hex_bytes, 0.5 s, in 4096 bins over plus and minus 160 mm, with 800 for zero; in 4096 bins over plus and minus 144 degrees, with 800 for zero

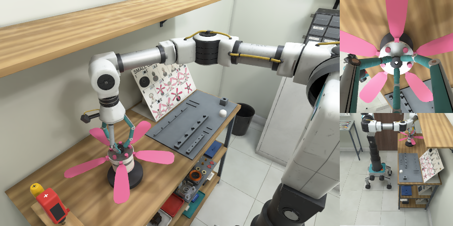R -185 574 532, 1 100 0, 1 0 100, 24, tips 0 -18 199, 16 8 199, -16 10 199. Base. Camera 1544, 0 61 79, 100 0 0

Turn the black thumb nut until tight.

801804804802806B8FF2A800800800800800800800800800800800800
